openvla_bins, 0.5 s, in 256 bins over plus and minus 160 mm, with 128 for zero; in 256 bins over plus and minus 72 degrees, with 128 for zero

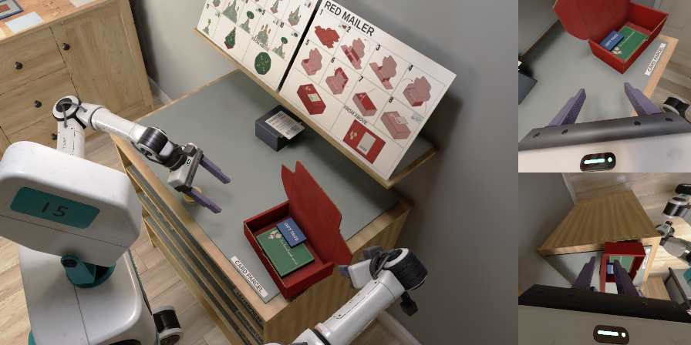R 225 227 1111, -18 18 97, -94 27 -22, 42. L -112 63 1344, 63 56 54, -21 79 -57, 93. Base. Camera 1190, -1 -63 -78

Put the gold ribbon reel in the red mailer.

128 128 128 128 128 128 84 50 107 177 128 131 149 186 128 128 128
